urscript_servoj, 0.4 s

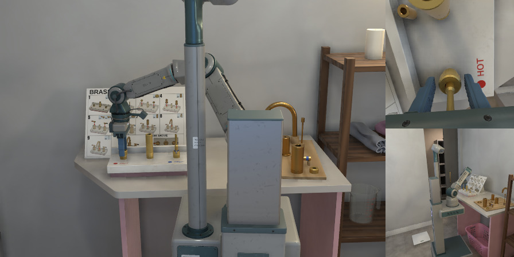R joints -22 52 53 80 138 -69 166, 425 472 82, 0 1 -100, -100 -6 0, 43. Torso joints 496. Base. Camera -1300 51 706, 95 8 -29, 8 -100 -2
servoj([-0.3802, 0.9005, 0.9278, 1.4012, 2.4050, -1.1984, 2.8963])
rq_move(154)
set_torso([0.496])
set_base([0.000, 0.000, 0.0000])

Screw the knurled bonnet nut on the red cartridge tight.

servoj([-0.3568, 0.9276, 0.9786, 1.4000, 2.3599, -1.2202, 2.6302])
set_base([0.000, 0.000, 0.0002])
